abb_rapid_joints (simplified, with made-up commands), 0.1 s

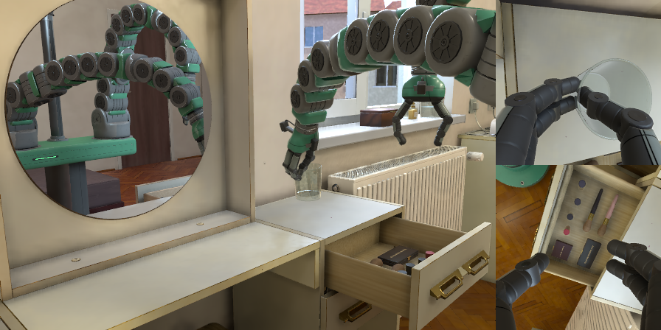R joints 8 9 -5 22 13 23 -37, 593 -225 965, -1 6 -100, 89 46 2, 61, tips 0 -40 145, 12 38 147, -12 38 147. L joints -17 24 -2 7 7 18 108, 886 -122 857, 41 -25 -88, -6 -97 24, 0, tips 0 6 145, 12 -6 145, -12 -8 146. Camera 68 759 1102, 75 -64 -18, -65 -76 -2
T_ROB_R: MoveAbsJ [8.3,8.5,-4.7,21.6,13.0,23.1,-36.8], v10, fine, tool0;
T_ROB_R: g_MoveTo 60.5;
T_ROB_R: Set_thumb [0.0,-39.9,145.5];
T_ROB_R: Set_index [11.5,37.7,146.8];
T_ROB_R: Set_middle [-11.5,37.7,146.8];
T_ROB_L: MoveAbsJ [-16.8,23.7,-2.3,6.7,7.3,18.1,108.5], v10, fine, tool0;
T_ROB_L: g_MoveTo 0.0;
T_ROB_L: Set_thumb [0.0,5.9,144.5];
T_ROB_L: Set_index [11.5,-5.6,145.3];
T_ROB_L: Set_middle [-11.5,-7.9,145.8];

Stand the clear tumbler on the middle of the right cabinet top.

T_ROB_R: MoveAbsJ [8.3,8.6,-4.7,21.6,13.0,23.1,-36.9], v10, fine, tool0;
T_ROB_R: Set_thumb [0.0,-39.3,145.4];
T_ROB_R: Set_index [11.5,38.2,146.8];
T_ROB_R: Set_middle [-11.5,38.2,146.8];
T_ROB_L: MoveAbsJ [-19.5,26.4,-2.8,2.9,2.6,20.1,116.4], v400, fine, tool0;
T_ROB_L: Set_thumb [0.0,-16.8,130.7];
T_ROB_L: Set_index [11.5,11.1,136.6];
T_ROB_L: Set_middle [-11.5,11.6,136.1];
